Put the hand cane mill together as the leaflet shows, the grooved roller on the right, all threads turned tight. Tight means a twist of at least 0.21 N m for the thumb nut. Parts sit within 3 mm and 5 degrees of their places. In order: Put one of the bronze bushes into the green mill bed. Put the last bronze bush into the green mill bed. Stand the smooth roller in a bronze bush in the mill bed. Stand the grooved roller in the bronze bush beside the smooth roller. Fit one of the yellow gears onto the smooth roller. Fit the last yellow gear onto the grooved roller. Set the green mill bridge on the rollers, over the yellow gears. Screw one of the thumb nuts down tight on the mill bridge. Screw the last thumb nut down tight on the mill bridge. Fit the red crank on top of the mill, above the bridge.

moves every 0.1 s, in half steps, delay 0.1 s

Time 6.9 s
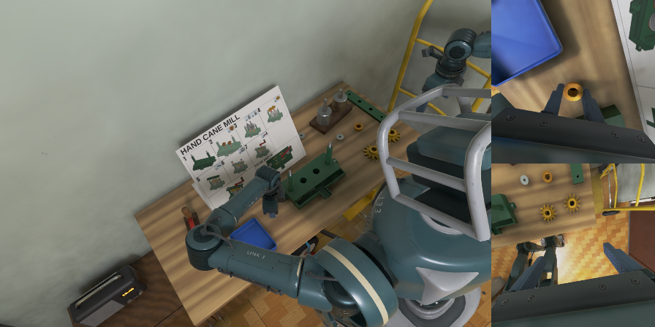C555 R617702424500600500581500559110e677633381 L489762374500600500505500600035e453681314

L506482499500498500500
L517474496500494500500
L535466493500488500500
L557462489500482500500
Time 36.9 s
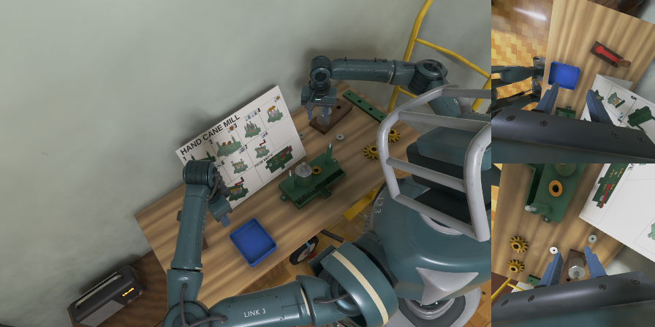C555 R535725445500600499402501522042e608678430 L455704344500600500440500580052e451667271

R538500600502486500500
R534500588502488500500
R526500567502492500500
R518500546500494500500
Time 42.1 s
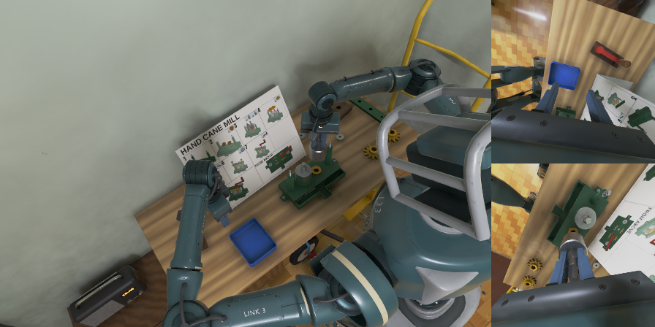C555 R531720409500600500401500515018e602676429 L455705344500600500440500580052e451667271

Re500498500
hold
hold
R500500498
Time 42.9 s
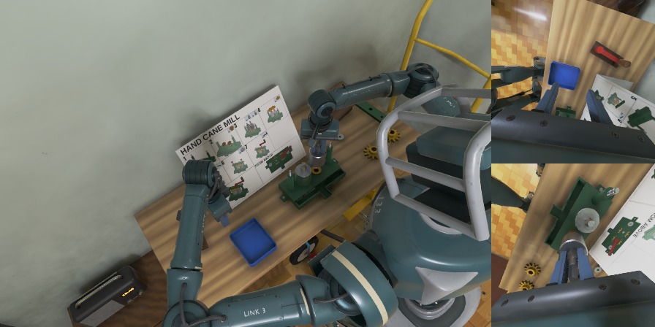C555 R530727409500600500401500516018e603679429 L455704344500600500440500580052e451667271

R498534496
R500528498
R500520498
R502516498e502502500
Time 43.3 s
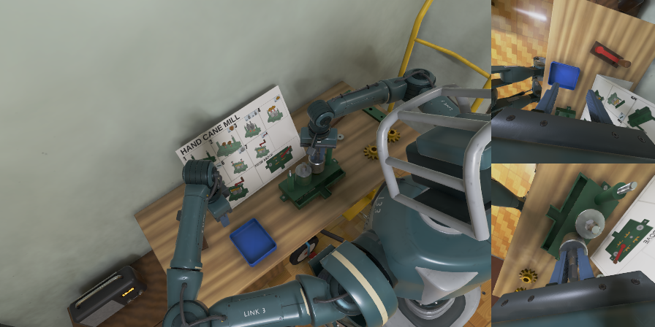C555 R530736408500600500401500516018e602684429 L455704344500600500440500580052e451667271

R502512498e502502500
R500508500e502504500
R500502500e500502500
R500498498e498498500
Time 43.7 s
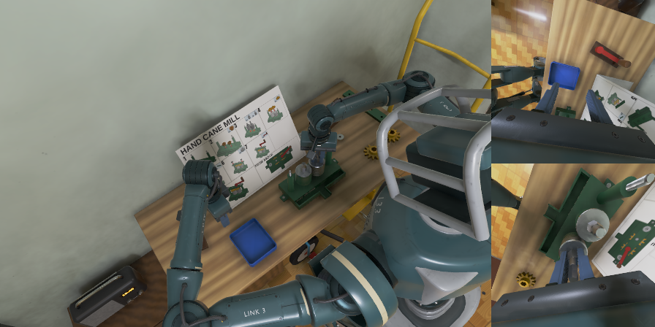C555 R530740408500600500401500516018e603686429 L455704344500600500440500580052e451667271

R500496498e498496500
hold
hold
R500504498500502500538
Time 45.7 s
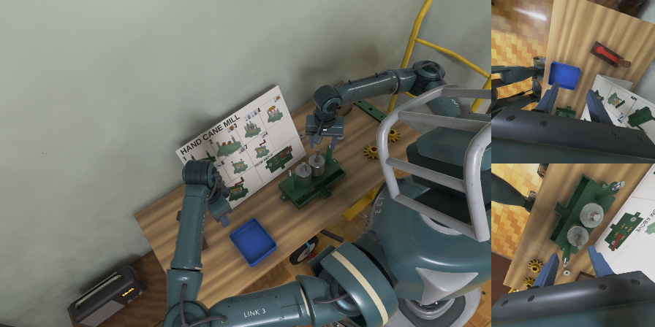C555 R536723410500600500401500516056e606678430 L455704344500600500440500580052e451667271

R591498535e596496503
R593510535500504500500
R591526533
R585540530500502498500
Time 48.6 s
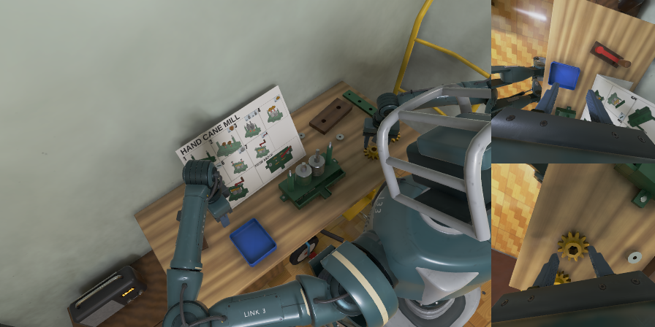C555 R586758430500600500402500522056e659687420 L455704344500600500440500580052e451667271

R500524500e494502503
R500510502
hold
R500500500
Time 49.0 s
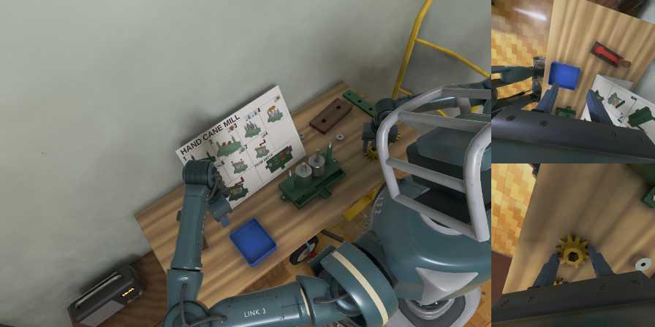C555 R586762430500600500402500522056e658689420 L455704344500600500440500580052e451667271

hold
R500500500500500500460
R500500500500500500460
R500500500500500500460
R500500500500500500460
R500500500500500500462
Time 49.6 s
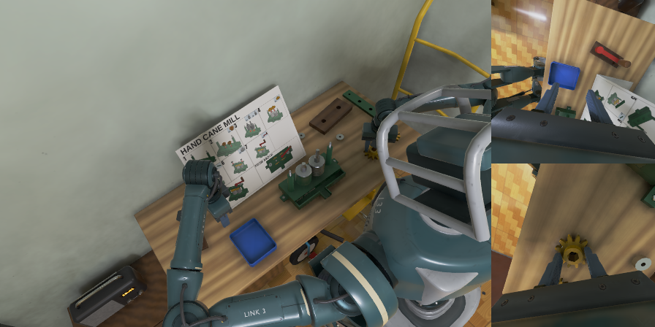C555 R586762430500600500402500522038e658689420 L455704344500600500440500580052e451667271

hold
hold
R500494500
R498484500
R490468497
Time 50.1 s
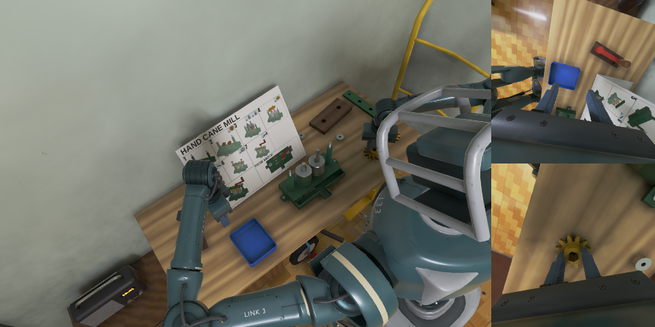C555 R586762430500600500402500522030e658689420 L455704344500600500440500580052e451667271

R481454492500502500500
R467440487
R454430481500504500500
R440422476500506500500
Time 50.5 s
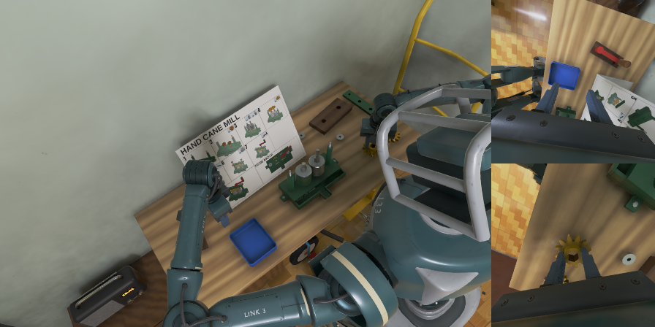C555 R582753428500600500403500523030e656687421 L455704344500600500440500580052e451667271

R432420471500506500500
R430422471500506500500e429474529
R430422471500506500500
R428424471500506500500
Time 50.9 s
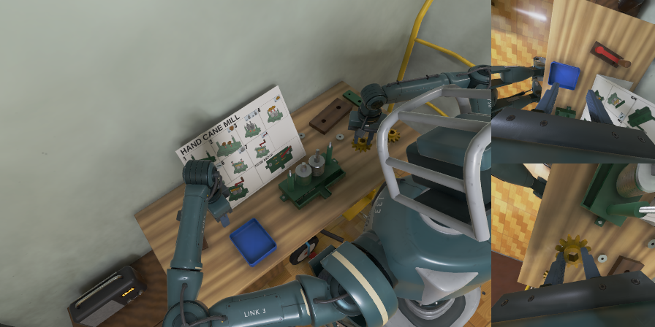C555 R569737422500600500404500527030e644683427 L455704344500600500440500580052e451667271

R425430467500506500500
R421444466500506500500
R415458464500508502500
R409476461500508502500
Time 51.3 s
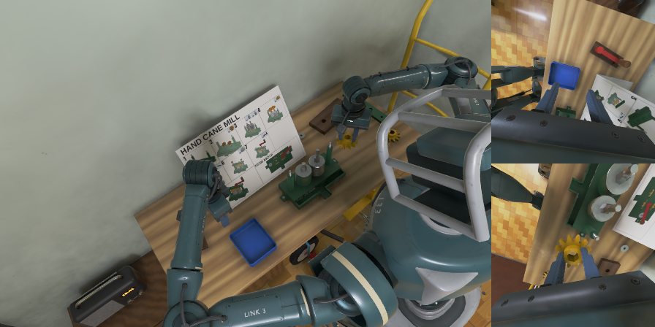C555 R553722415501600500405501531030e625678431 L455704344500600500440500580052e451667271

R404490458500508500500
R402500458500508500500e397492486
R405504461500508502500e407494481
R421510466500506502500e422498478
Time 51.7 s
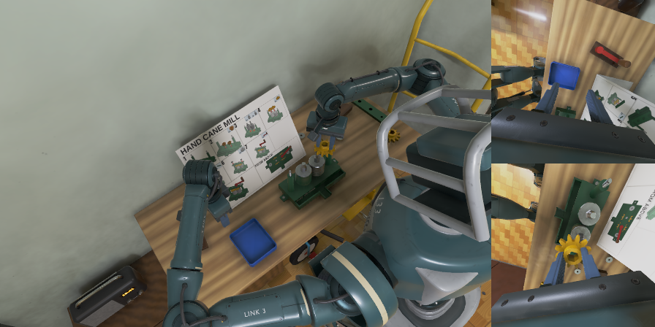C555 R533719406501600500407501537030e603676430 L455704344500600500440500580052e451667271

R438516474500506500500e440504480
R459518484
R477514490
R492510495
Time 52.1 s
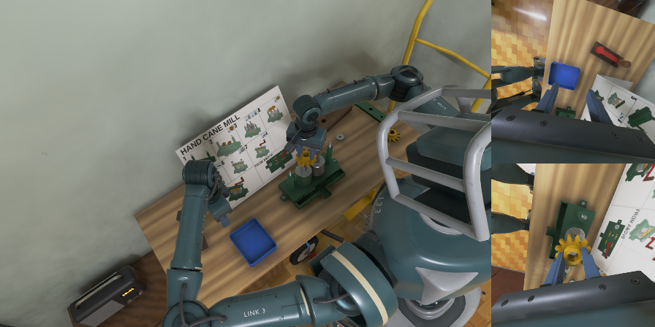C555 R519722400501600500409501541030e589676425 L455704344500600500440500580052e451667271

R498502500
hold
hold
hold
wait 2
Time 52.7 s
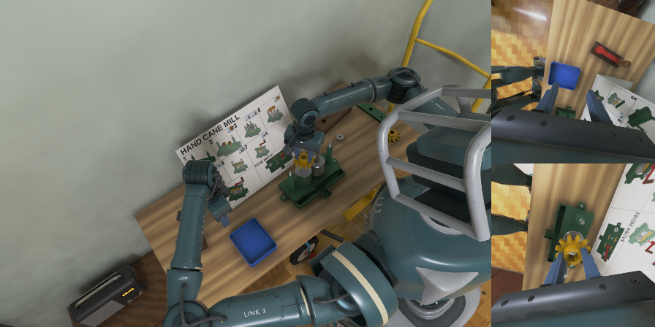C555 R518724400500600500409501541030e588677425 L455704344500600500440500580052e451667271

R502498500
hold
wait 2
R500502500
R500504500
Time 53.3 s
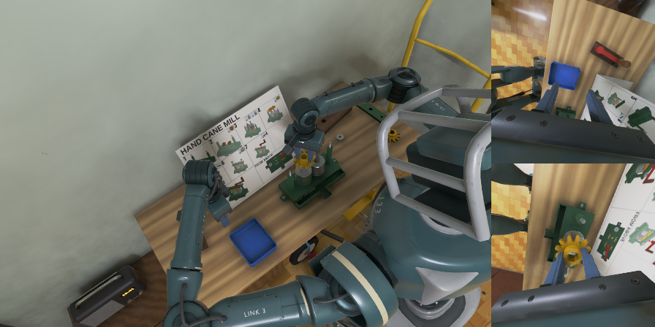C555 R518724400500600500409501541030e589677425 L455704344500600500440500580052e451667271

R498510500
R498516500
R498526500
R500534500
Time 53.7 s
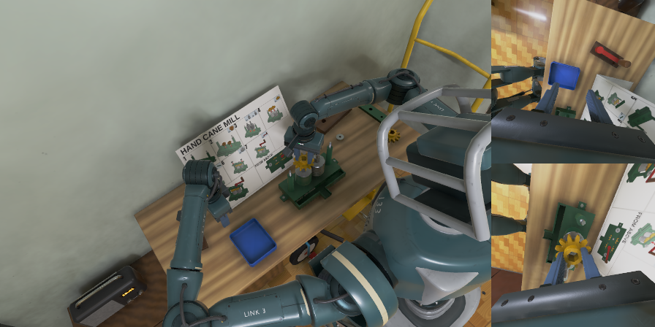C555 R518727400500600500409501541030e589678425 L455704344500600500440500580052e451667271

R502536500
R502532500
R500526500
R500524498
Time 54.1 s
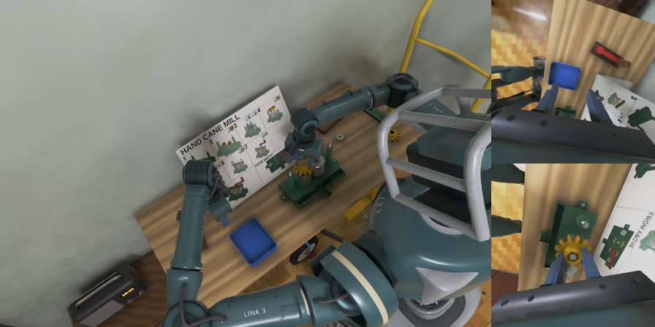C555 R518734400500600500409501541030e589682425 L455704344500600500440500580052e451667271

R500518500
R500512500
R500506500
hold
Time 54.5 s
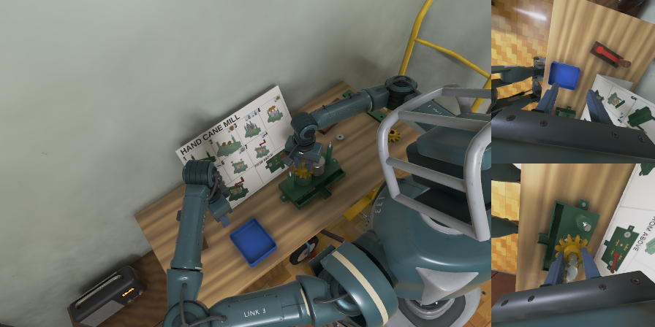C555 R518738400500600500409500541030e589685425 L455704344500600500440500580052e451667271

R500502500500502500500
hold
R500502500500500500500
R500504500500500500526
hold
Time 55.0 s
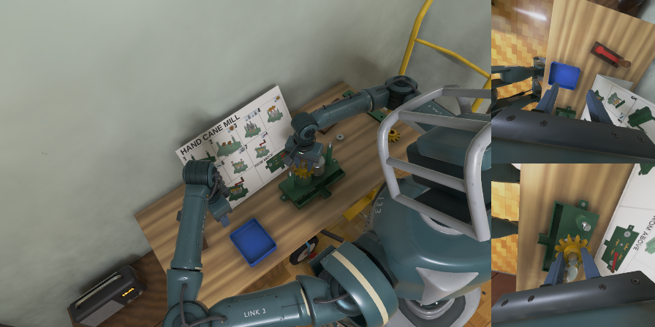C555 R518738400500600500409500541030e589685425 L455704344500600500440500580052e451667271

hold
hold
hold
hold
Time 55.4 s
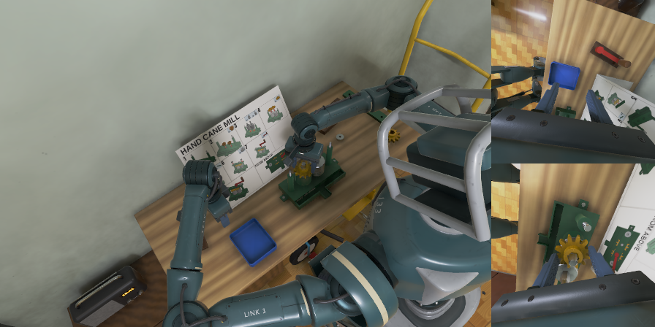C555 R518738400500600500409500541056e589685425 L455704344500600500440500580052e451667271

R500500500
R500494500
R500484500
R502470500
R508460505
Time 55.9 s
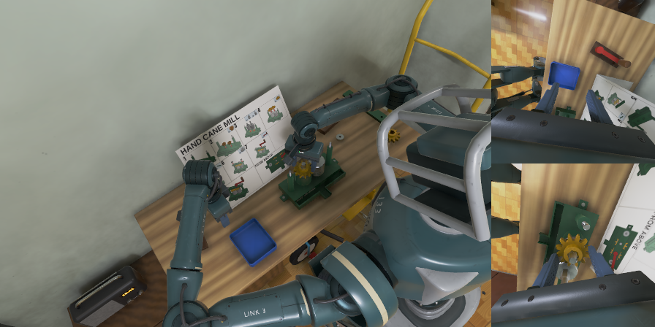C555 R518736400500600500409500541056e589684425 L455704344500600500440500580052e451667271

R521454512500504500500e521470510
R538452520500506500500
R559460532500510500500
R574472541500512500500
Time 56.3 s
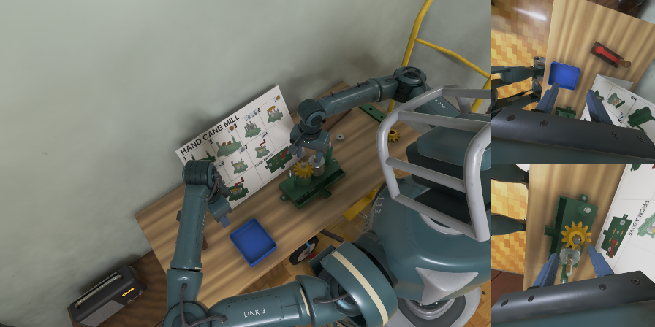C555 R524726403500600500410500544056e594679427 L455704344500600500440500580052e451667271

R586482547500514500500
R592488549500514500500
R594498549500514498500
R594506549500514498500e600498502
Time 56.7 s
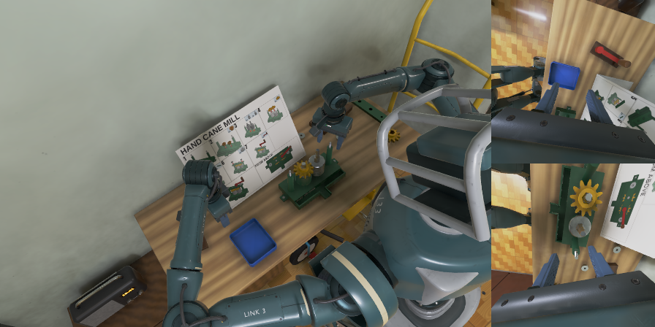C555 R542723413499600500415499553056e612678431 L455704344500600500440500580052e451667271

R592518549500514498500
R590528547500514500500
R588538545498514500500
R586542547500512500500
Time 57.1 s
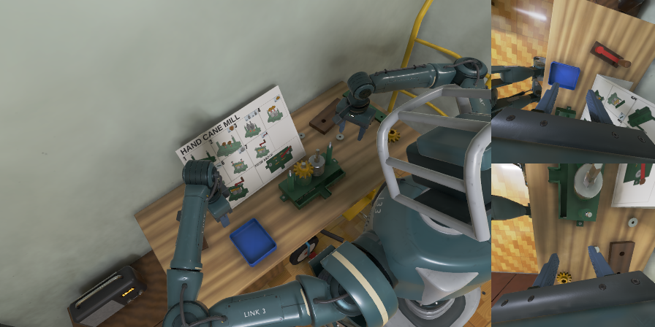C555 R562727424499600500421499562056e634679430 L455704344500600500440500580052e451667271

R584546546500512498500
R584546544500514498500
R586548545500514498500
R586548545500514500500
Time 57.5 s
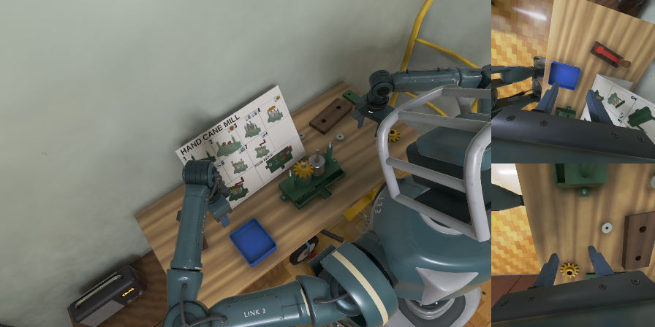C555 R580737434500600500428500569056e652682424 L455704344500600500440500580052e451667271

R584546544500514500500
R582544544500512500500
R576540542500510500500
R565536534502510500500
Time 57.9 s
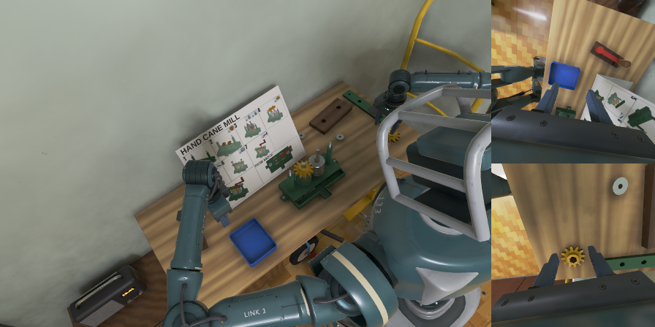C555 R597747443500600499435500576056e665683416 L455704344500600500440500580052e451667271

R546526525502508498500
R529516515
R513506507500502500500
R506502503
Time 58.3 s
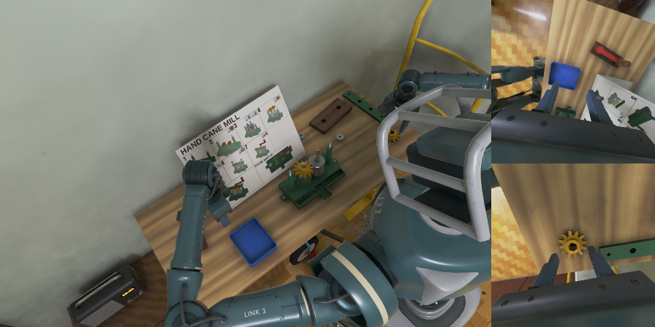C555 R606752448500600500438500578056e670683412 L455704344500600500440500580052e451667271

hold
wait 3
R498500500
R496500500
hold
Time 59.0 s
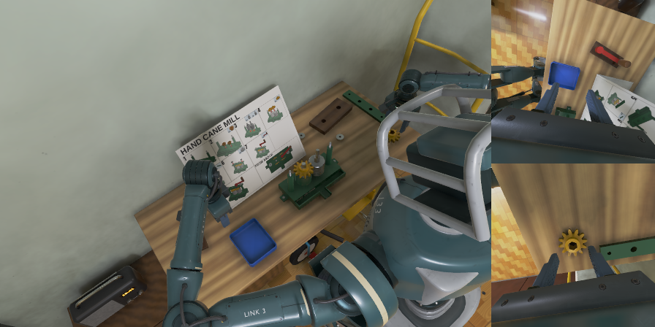C555 R606752448500600500438500579056e671683412 L455704344500600500440500580052e451667271

hold
hold
R500512500
R500526498
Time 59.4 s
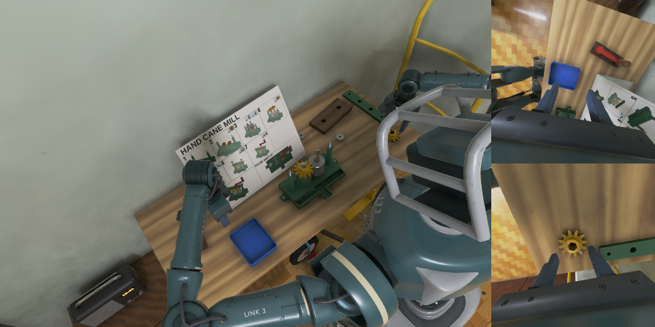C555 R606752448500600500438500579056e671683412 L455704344500600500440500580052e451667271

R500540498
R500546498
R500538498
R500524498e493500505
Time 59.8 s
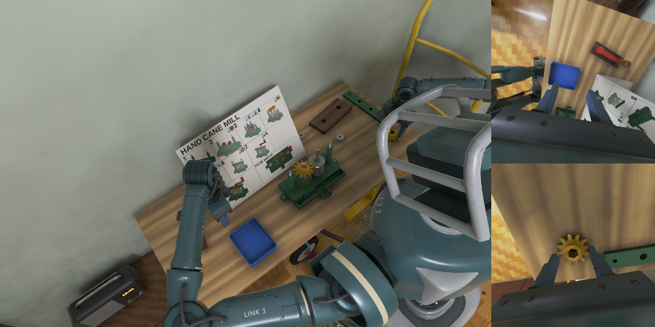C555 R606760448500600500438500579056e670684413 L455704344500600500440500580052e451667271

R500510500
hold
hold
R500500500500500500460
R500500500500500500460
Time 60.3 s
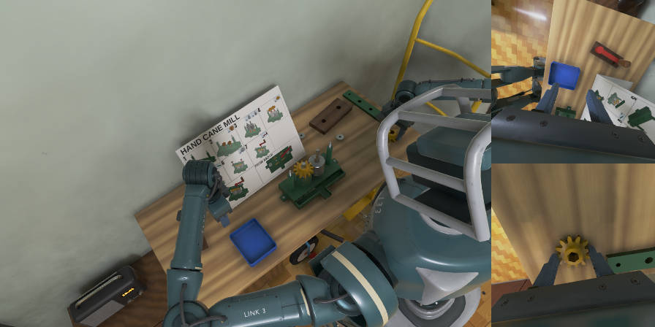C555 R606762448500600500438500579056e669684413 L455704344500600500440500580052e451667271

R500500500500500500460
R500498500500500500460
R500498500500500500464
hold
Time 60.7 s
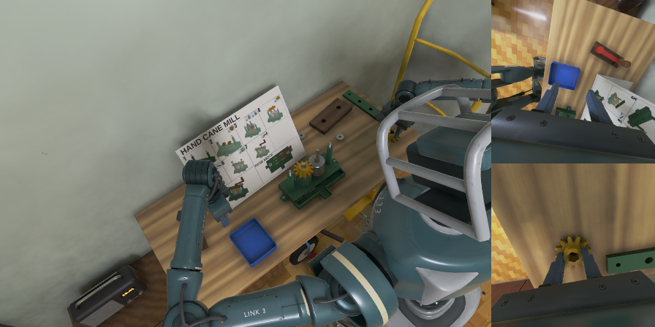C555 R606762448500600500438500579030e669684413 L455704344500600500440500580052e451667271

hold
R500494500
R498484500
R490470497
R483458492500502500500
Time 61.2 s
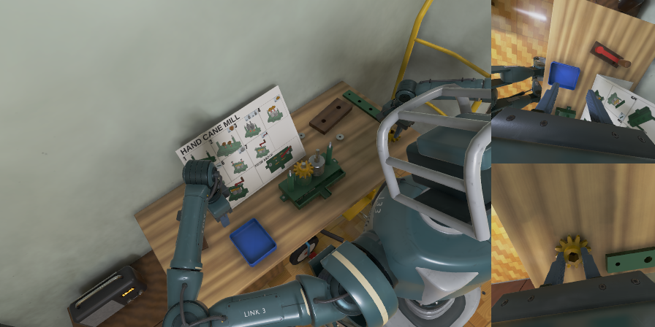C555 R606761448500600500438500579030e669684413 L455704344500600500440500580052e451667271

R467444485500504500500
R454436477500506500500
R441432470500506500500
R433430467500508500500
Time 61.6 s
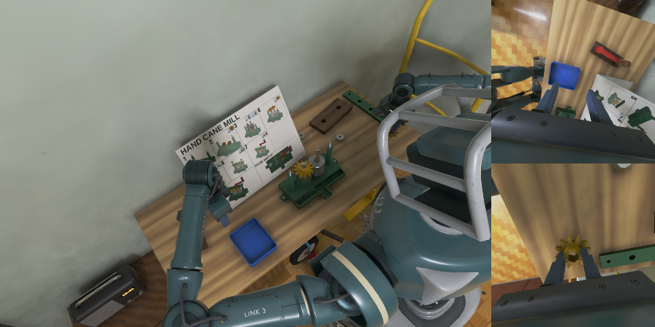C555 R600750445500600500440500580030e668683414 L455704344500600500440500580052e451667271

R429430465500508500500
R431430465500508500500e449486533
R431430465500508500500e445484533
R429430465500508500500e443480533
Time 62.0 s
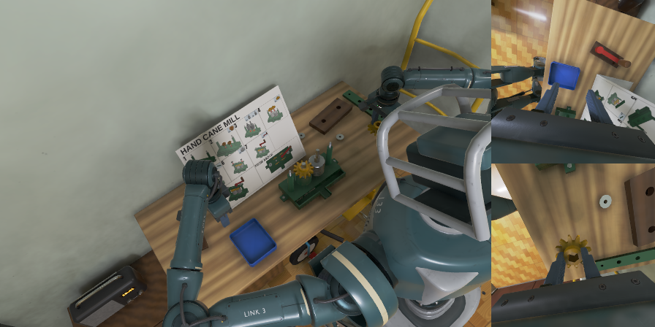C555 R585736437500600500445500584030e659681421 L455704344500600500440500580052e451667271

R427436463498508502500
R427442463500508502500
R421456462500508500500
R417470460500508500500
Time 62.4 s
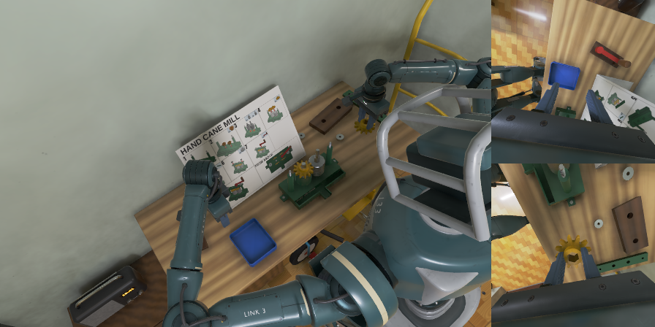C555 R570722429500600500450500587030e645678427 L455704344500600500440500580052e451667271

R412484455500510500500
R408494455500510500500
R408500453500510500500e403490507
R410500453500510502500e406488499
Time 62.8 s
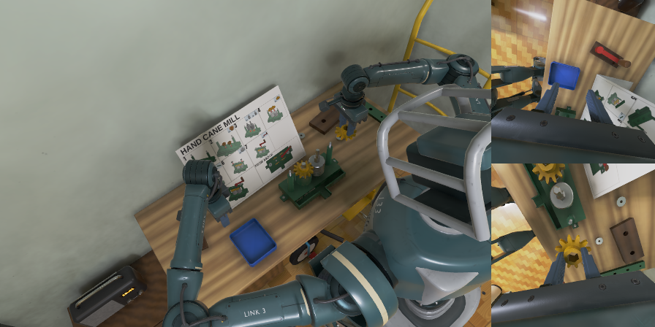C555 R552718420501600500456500590030e625676431 L455704344500600500440500580052e451667271

R418498458500510502500 Le500500498
R429498465500508502500
R450496475500506502500
R470502483
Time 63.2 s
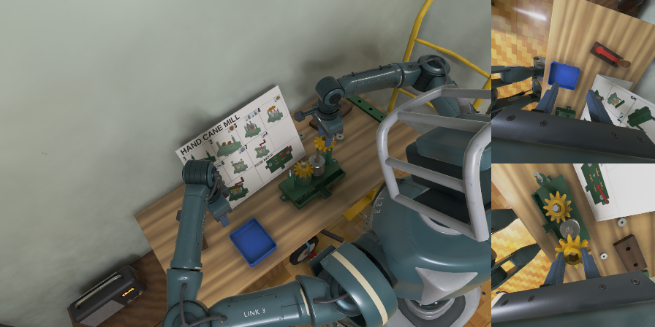C555 R534718411500600500463500593030e607673430 L455704344500600500440500580052e451667271

R485498492
hold
hold
hold
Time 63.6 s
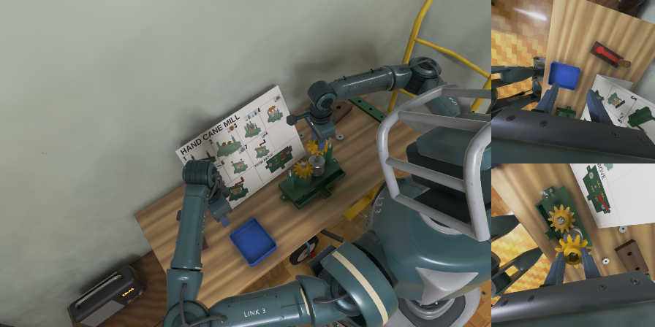C555 R530718409500600500464500593030e602674429 L455704344500600500440500580052e451667271

hold
R500502500
R500504500
R502510500
R502516500
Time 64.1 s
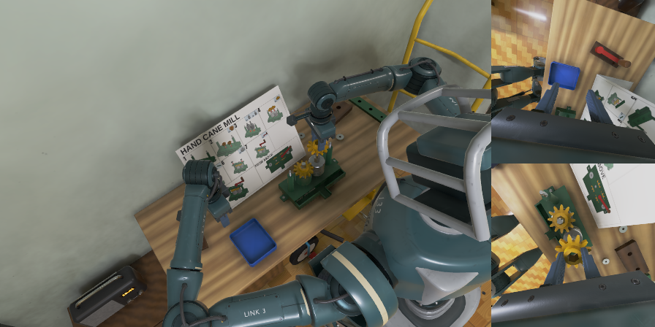C555 R530719409500600500464500593030e602674429 L455704344500600500440500580052e451667271

R502528500
R500538500
R500546500
R500548500
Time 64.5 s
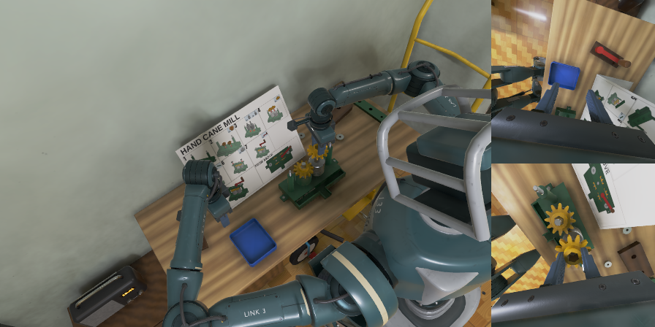C555 R530726409500600499464500593030e603677429 L455704344500600500440500580052e451667271

R500540500
R500532500
R500528498
R500526500
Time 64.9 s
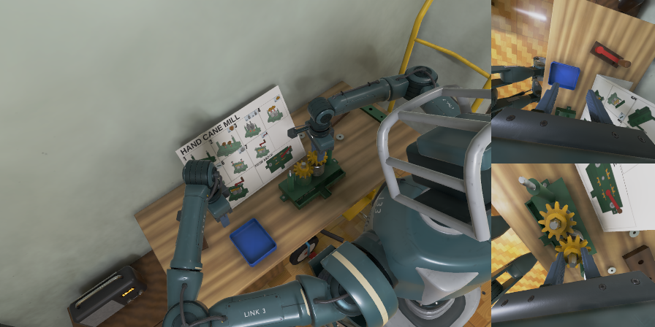C555 R530734409500600499464500593030e603682429 L455704344500600500440500580052e451667271

R500518500
R500510500
R502504500
hold
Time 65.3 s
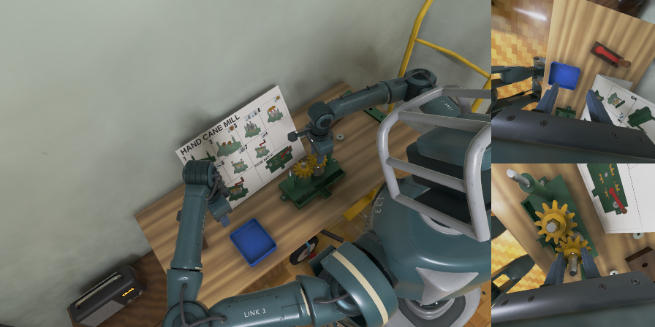C555 R530738409500600500464500593030e603684429 L455704344500600500440500580052e451667271

hold
R500504500500500500530
hold
hold
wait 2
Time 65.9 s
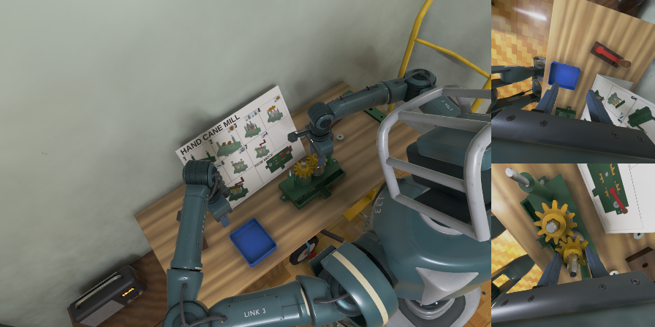C555 R530738409500600500464500593050e603684429 L455704344500600500440500580052e451667271

hold
R500498500
R500490500
R500476500
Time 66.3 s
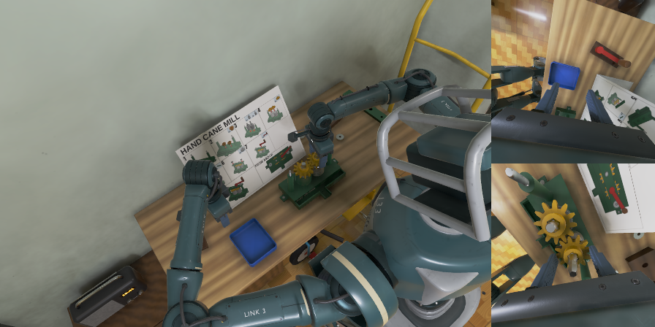C555 R530738409500600500464500593060e603684429 L455704344500600500440500580052e451667271

R500462500
R502452502500502500500
R503446506
R510450517500508500500
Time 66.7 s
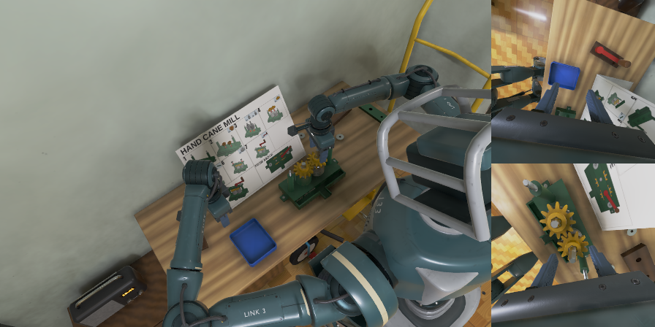C555 R531729409500600500465500594060e603681429 L455704344500600500440500580052e451667271

R523458532500516500500
R537474550500524500500
R552486569500532498500e560490508
R561496580500538498500e568492505
